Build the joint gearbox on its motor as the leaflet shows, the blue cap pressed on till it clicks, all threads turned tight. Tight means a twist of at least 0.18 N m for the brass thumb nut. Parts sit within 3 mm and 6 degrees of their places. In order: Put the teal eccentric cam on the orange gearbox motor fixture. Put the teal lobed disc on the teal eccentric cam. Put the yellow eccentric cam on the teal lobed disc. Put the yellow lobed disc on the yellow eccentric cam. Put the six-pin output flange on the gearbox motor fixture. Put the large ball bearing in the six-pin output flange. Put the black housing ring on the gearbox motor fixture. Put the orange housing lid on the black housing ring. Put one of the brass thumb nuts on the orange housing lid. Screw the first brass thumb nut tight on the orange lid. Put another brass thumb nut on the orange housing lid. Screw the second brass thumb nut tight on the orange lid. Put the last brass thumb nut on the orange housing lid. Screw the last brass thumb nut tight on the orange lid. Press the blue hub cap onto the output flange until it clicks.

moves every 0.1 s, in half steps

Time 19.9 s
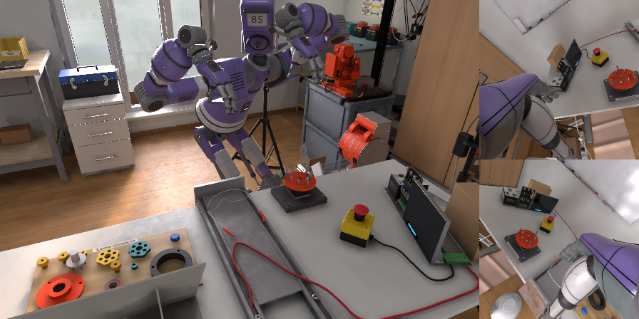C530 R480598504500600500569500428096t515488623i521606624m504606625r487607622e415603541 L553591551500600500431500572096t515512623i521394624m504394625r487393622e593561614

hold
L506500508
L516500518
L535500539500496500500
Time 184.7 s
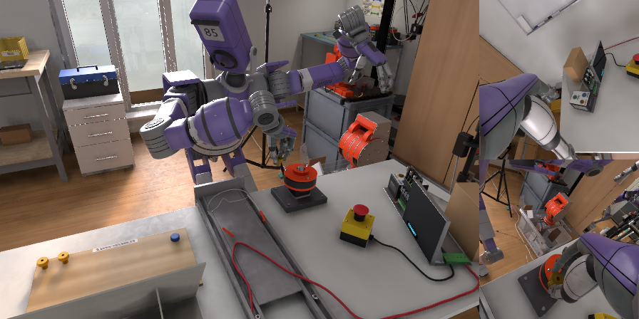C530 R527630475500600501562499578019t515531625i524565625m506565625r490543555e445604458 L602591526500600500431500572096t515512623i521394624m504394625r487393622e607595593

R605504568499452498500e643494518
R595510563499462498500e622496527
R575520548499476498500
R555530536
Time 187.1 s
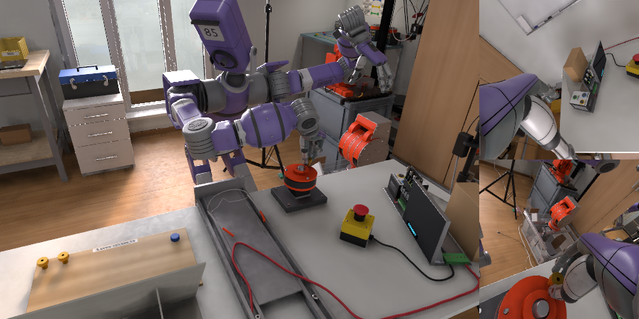C530 R550641490500600499562501578019t515530625i524564625m506563624r490543555e468607462 L602591527500600500431500573096t515512623i521394624m504394625r487393622e607595593

R500500500500590500500e437466483
R500500500502596499500
R500500500502600499500e456438496
R500500500502598499500
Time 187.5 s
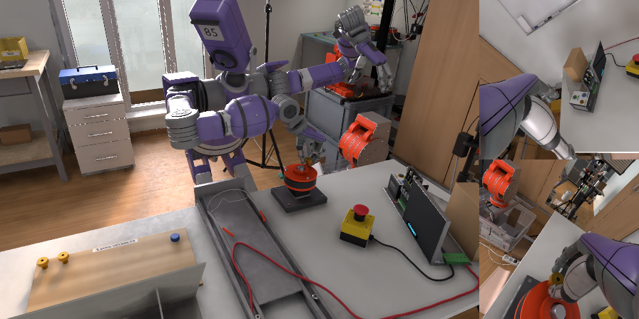C530 R550640490500600500598500522019t515530625i524564625m506564625r490543555e457598460 L602591527500600500431500573096t515512623i521394624m504394625r487393622e607595593

R501502502500596500500e500432510
R501502502500598500500
R500500500500606500500
R500502500500612500500e572456531
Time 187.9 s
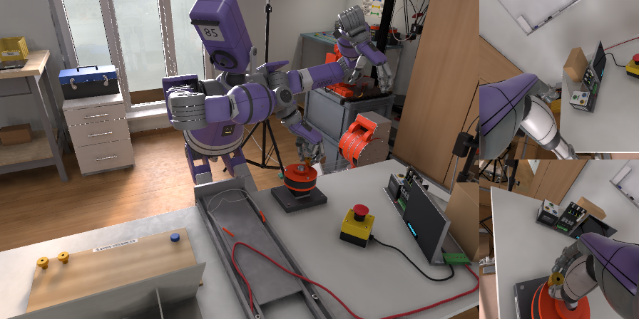C530 R550641490500600500588500453019t515530625i524564625m506564625r490543555e461587462 L602591527500600500431500573096t515512623i521394624m504394625r487393622e607595593

R502502499500622500500
R502502499500628500500e607470554
R502502499500628500500
R502500499498608501500t501507498i500498499m500498499
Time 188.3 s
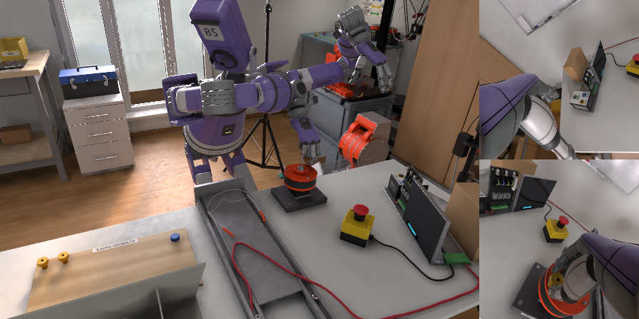C530 R550641490501600500521500402019t515529625i524563625m506563625r490543555e480581472 L602591527500600500431500572096t515512623i521394624m504394625r487393622e607595593

R500500500500576503500t500501500i500501500m500501500
R500502500500516503500t501500500i500502500e517498512
R500502500501444502500t501499500i500503500m500502500
R499500498501394502500t501499500i500503500m500502500e418496452
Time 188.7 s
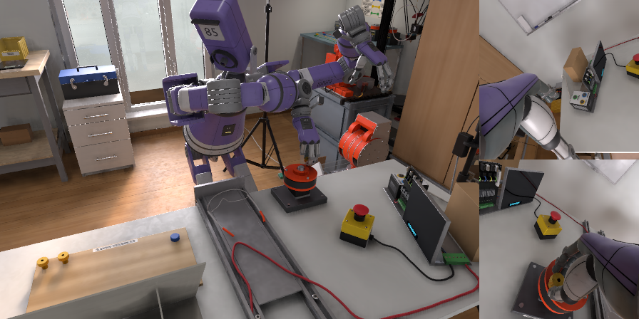C530 R550641490500600500527500404023t515527625i524565625m506565625r490543555e484581474 L602591527500600500431500573096t515512623i521394624m504394625r487393622e607595593

R497500500501376502500t500498499i500503500m500503500
R498500501500374500500t500497499
R498500501502378499500t500498500i500500501e403536456
R499500498502384499500t500498500i500500501m500501500r500498505e416526469
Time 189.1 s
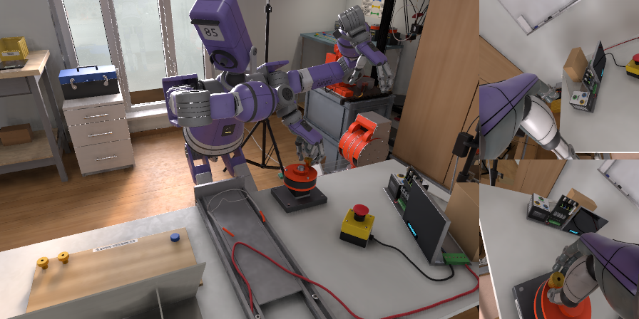C530 R550641490499600500591500459028t515524624i524568625m506568625r490543555e464585464 L602591527500600500431500573096t515512623i521394624m504394625r487393622e607595593

R500498500502394499500r500497506
R502498499502402499500t500501500i500501500r500497507
R502500499502404499500t500501500r500499506
R503500498502408499500e511566491
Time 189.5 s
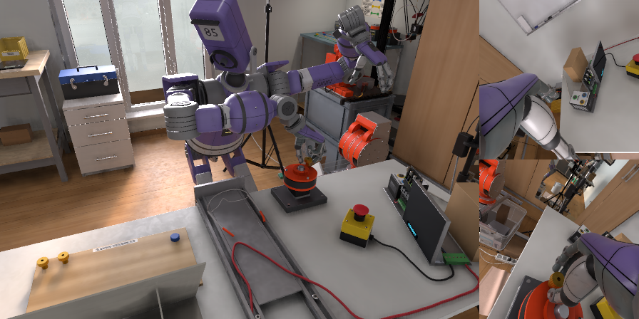C530 R550641490500600499596500527029t515525624i524568625m506568625r490539564e456592460 L602591527500600500431500573096t515512623i521394624m504394625r487393622e607595593

R502500499503406500500r500501503
R500500500501396502500
R500498500500390500500t500503500i500497500m500499501
R501500502502408499500t500505500i500495500m500496500
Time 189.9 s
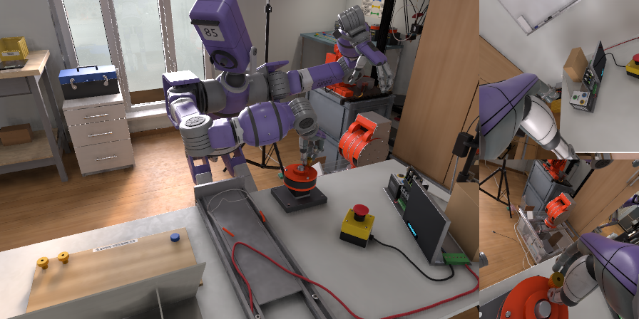C530 R550641490500600500553500585026t515526624i524567626m506568625r490540566e466604461 L602591527500600500431500572096t515512623i521394624m504394625r487393622e607595593

R501500502502444499500t500505500i500495500m500495500
R500500500498516501500t500505500i500494500m500495500
R500500500497580502500t500499500i500495500m500495500e437478481
R499500498498608501500t500505498i499498499m500499499e420456478
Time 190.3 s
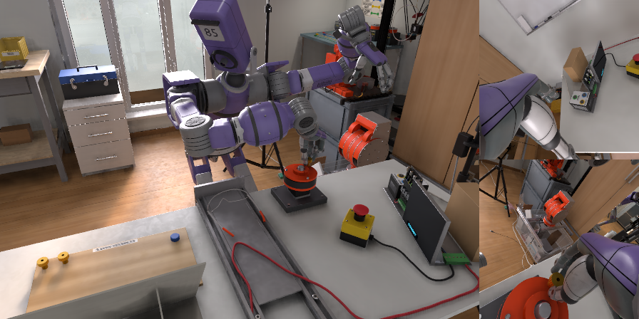C530 R550641490499600499571501571021t514527625i525563626m507564626r490540566e466605461 L602591527500600500431500573096t515512623i521394624m504394625r487393622e607595593

R499500498502606499500t502510497i499496498m500497498r500500498e433438489 Le498496504
R499500498502598499500t502515496i498495498m499494497r500500497
R500500500500598497500t502513497i499494498
R500500500499594498500i498493498r500500497e496462505
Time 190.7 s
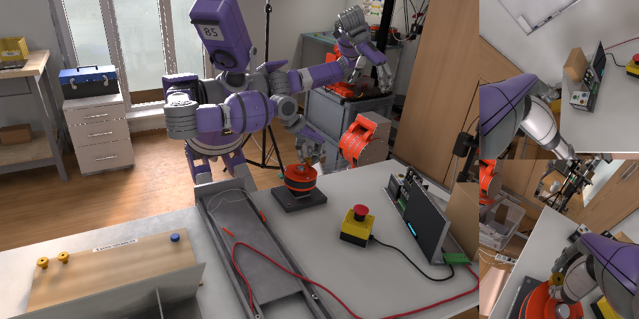C530 R550641490500600500600501509019t515530624i524563625m506564625r490540563e456592460 L602591527500600500431500573096t515512623i521394624m504394625r487393622e607594593

R500500500500598500500r500500497
R502500499502606499500
R502500499499610498500r500500497
R502500499499618498500
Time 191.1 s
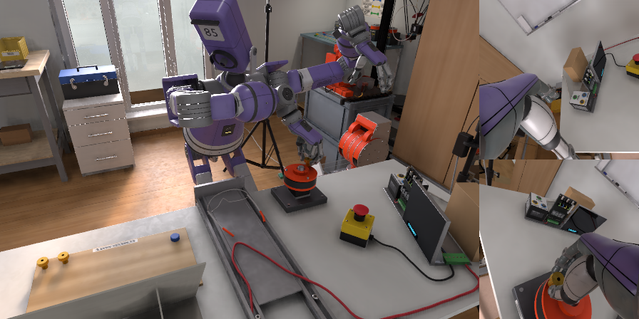C530 R550641490500600500579500438019t515530624i524564625m506564625r490540560e464586464 L602591527500600500431500572096t515512623i521394624m504394625r487393622e607595593

R502500499500624500500e600472547
R500500497500626500500i499493498r500501498
R499500498498616501500t500508498i500496499m500497499
R500500500498580501500t500502500i500499500m500499500r500500501
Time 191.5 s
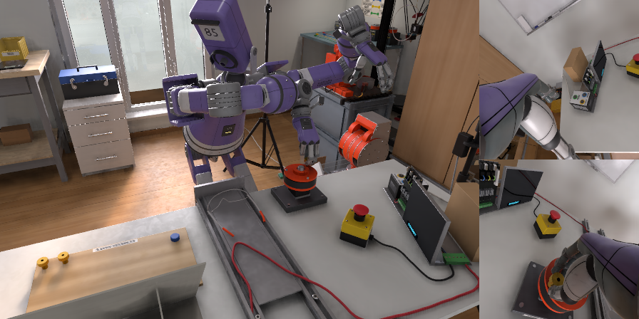C530 R550641490500600500508500400019t515529624i524563625m506563625r490541557e484583473 L602591527500600500431500572096t515512623i521394624m504394625r487393622e607595593

R499500498500530500500t500499500i500501500m500501500
R499500498500456500500i499502500m500502500e468492482
R499500498500402500500t501499500i500503500m500503500
R498500501500376500500t500499500i500504500m500503500e400504446
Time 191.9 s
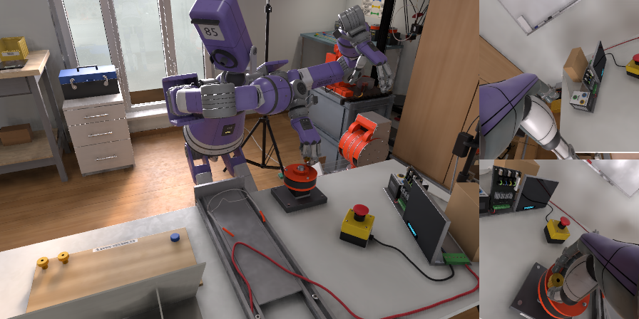C530 R550641490500600500543500410024t516526625i524565625m506566625r490541559e480583471 L602591527500600500431500573096t515512623i521394624m504394625r487393622e607594594

R498502501500374500500t500498499m500503500
R498500501500376500500e400530456
R500498500500378500500t500499500i500501500r500499502e410528466
R500498500502392499500i500501500r500499504e436522479
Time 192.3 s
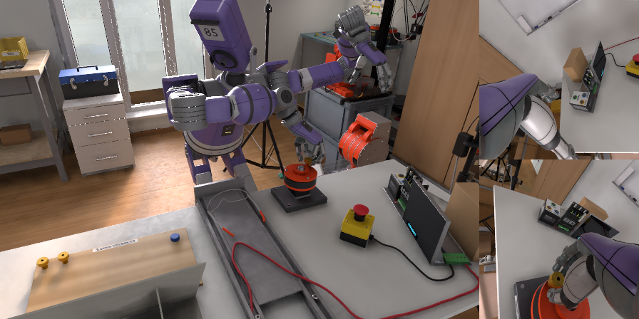C530 R550641490499600499596501473029t515525624i524568625m506568625r490540560e461587462 L602591527500600500431500573096t515512623i521394624m504394625r487393622e607595593

R500498500502400499500r500500505
R500498500502404499500r500500504
R502500499503406498500e505566491
R502500499503408498500r500500502e528576496
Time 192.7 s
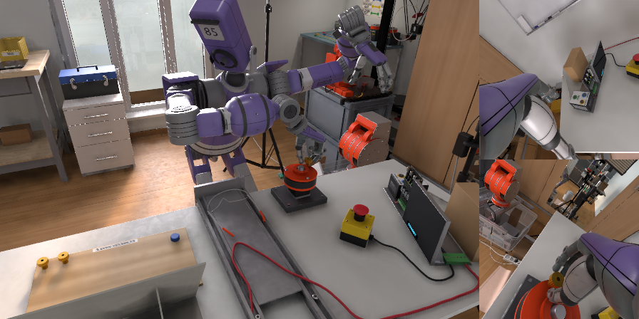C530 R550641490499600500592501540029t515525625i524569625m506568625r490540565e457596460 L602591527500600500431500572096t515512623i521394624m504394625r487393622e607594594

R502502499502398499500
R503500500500390500500t500502500i500499500m501499500
R501500502500402500500t500506500i500495500m501495500
R501500502500436500500
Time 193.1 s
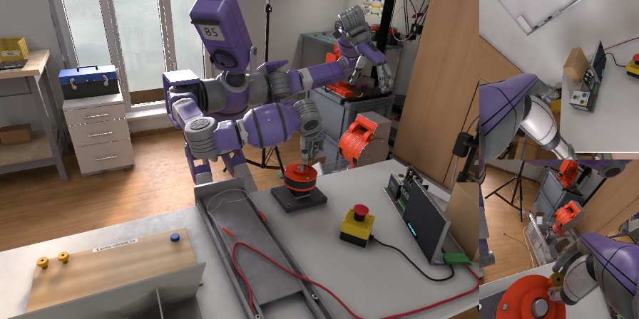C530 R550641490500600500546500589023t516528625i524566626m507566625r490540566e469607462 L602591527500600500431500572096t515512623i521394624m504394625r487393622e607594593

R500500500500502500500t500505500i500495500m500495500
R500500500498570501500t499501500i500499500m500499500e445482482
R499500498498606501500t500507498i500498499m499498499r500500499e419458477
R498500501499606498500t502511497i499495499m499496498r500500497e431440485
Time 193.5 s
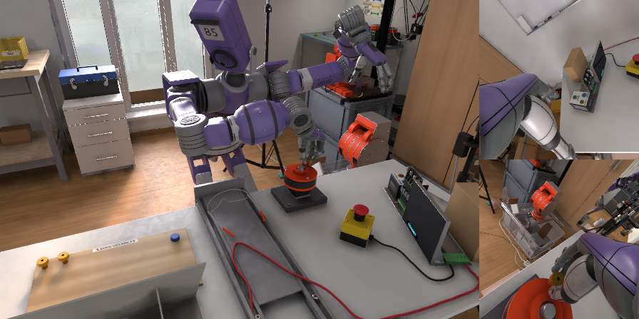C530 R550641490499600499580501560020t514529625i524565626m506565626r490540566e463603461 L602591527500600500431500573096t515512623i521394624m504394625r487393622e607594593

R500500500500600497500t503514496i499493498m499493497
R500500500500596497500t502513496r500500497
R500500500502594499500t502513496i499493498m500493498r500500497e495462504
R501500502502598499500r500500497
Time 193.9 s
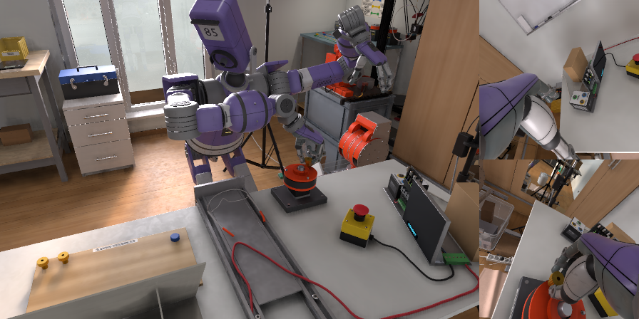C530 R550641490499600500600501496019t515530624i524564625m506563625r490540562e456592460 L602591527500600500431500572096t515512623i521394624m504394625r487393622e607595593

R501498502500604500500r500500497
R501498502500610500500
R501500502500616500500i498493498r500501497
R502500499500624500500
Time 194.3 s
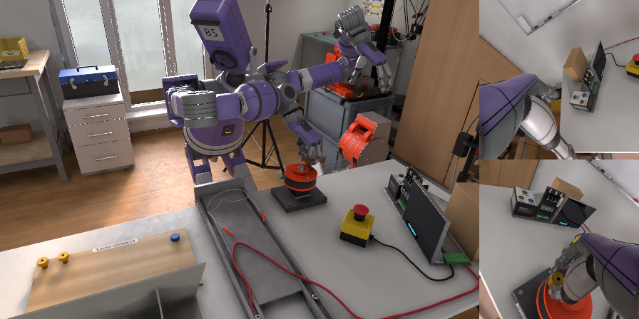C530 R550641490500600501567501426019t515530624i524564625m506563625r490541558e468586465 L602591527500600500431500573096t515512623i521394624m504394625r487393622e607595593

R502500499498626501500e607482554
R500498500498620501500t502510498i499495499m500496499
R500498500498590501500t501504500i500499500m500499500
R500500500498554501500t500501500i500501500m500501500r500500501e542500528
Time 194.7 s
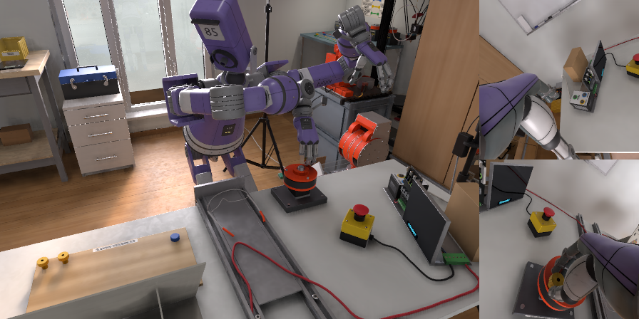C530 R550641490501600500501500400020t514528625i524563626m506563626r490541557e486585474 L602591527500600500431500572096t515512623i521394624m504394625r487393622e607594594

R500500500500528503500t500500499i500502500m500502500
Rt501499499i500503500m500503500
Rt501498500i500503500m500503500
Rt501497500i500504500m500503500
